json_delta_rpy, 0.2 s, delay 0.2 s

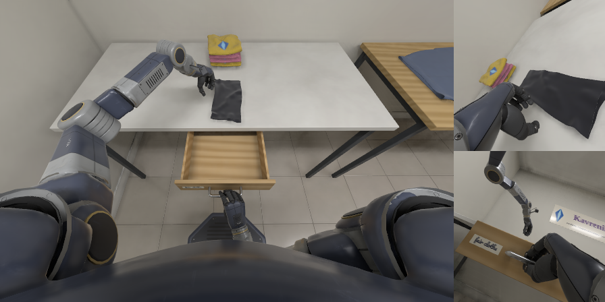R 256 17 717, 82 37 -44, 47 1 88, 0, tips 15 41 123, 23 51 125, 4 46 122, -12 47 122, -28 48 109. L 683 89 886, 2 -2 -100, -82 57 -3, 36, tips 15 -21 124, 21 -72 125, 4 -72 125, -13 -72 122, -27 -75 110. Base. Head 0 60. Camera 101 1 1345, 50 0 -87, 0 -100 0

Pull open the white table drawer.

{"right": {"position": {"x": -5.0, "y": -0.1, "z": 0.0}, "thumb": {"thumb_x": 2.1, "thumb_y": -0.2, "thumb_z": 1.1}, "little": {"little_x": 2.4, "little_y": -1.0, "little_z": -1.1}}}
